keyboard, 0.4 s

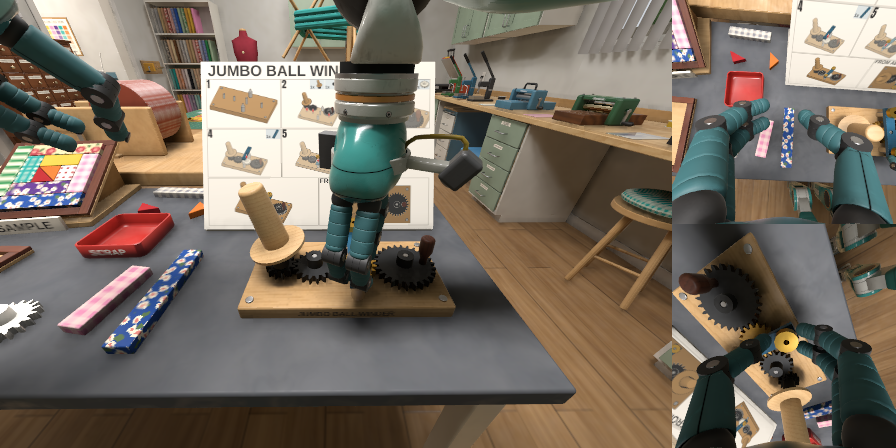R 29 177 205, 0 100 0, -42 0 -91, 27, tips 0 -23 145, 12 21 146, -12 21 147. L -245 47 252, -1 81 58, 100 -1 2, 31, tips 0 24 145, 12 -24 147, -12 -24 147. Base. Head 0 32. Camera 251, 0 53 85, 100 0 0

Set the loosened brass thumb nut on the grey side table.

R> r1 s1 e46
